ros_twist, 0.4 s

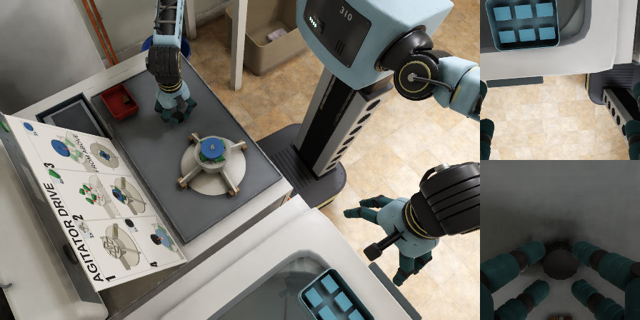R 494 -121 39, 0 0 -100, -100 -8 0, 20, tips 19 -19 130, 19 17 129, -19 18 129, -19 -17 130. L 350 450 300, 0 0 -100, 0 -100 0, 112, tips 19 66 131, 19 -66 131, -19 -66 131, -19 66 131. Base. Camera 648 421 882, -25 -35 -90, -86 51 4

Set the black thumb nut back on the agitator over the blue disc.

right_twist: {linear: {x: -0.002, y: 0.000, z: -0.017}, angular: {x: 0.00, y: 0.00, z: 0.00}}
right_gripper: {position: 0.014}
right_thumb: {thumb_x: 0.000, thumb_y: 0.020, thumb_z: 0.000}
right_index: {index_x: 0.000, index_y: -0.020, index_z: 0.000}
right_middle: {middle_x: 0.000, middle_y: -0.018, middle_z: 0.000}
right_ring: {ring_x: 0.000, ring_y: 0.021, ring_z: 0.000}
left_twist: {linear: {x: 0.000, y: 0.000, z: 0.000}, angular: {x: 0.00, y: 0.00, z: 0.00}}
left_gripper: {position: 0.112}
left_thumb: {thumb_x: 0.000, thumb_y: 0.000, thumb_z: 0.000}
left_index: {index_x: 0.000, index_y: 0.000, index_z: 0.000}
left_middle: {middle_x: 0.000, middle_y: 0.000, middle_z: 0.000}
left_ring: {ring_x: 0.000, ring_y: 0.000, ring_z: 0.000}
cmd_vel: {linear: {x: 0.000, y: 0.000}, angular: {z: 0.000}}
